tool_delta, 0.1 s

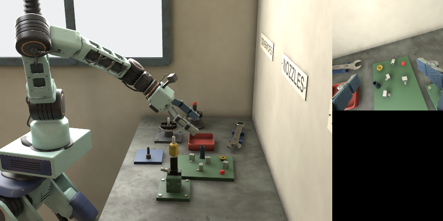R 95 476 1298, 76 64 -8, -10 0 -100, 132. Base. Camera 640, 0 31 95, 100 1 0

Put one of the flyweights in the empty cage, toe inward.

R504501502505499496460 B500500500
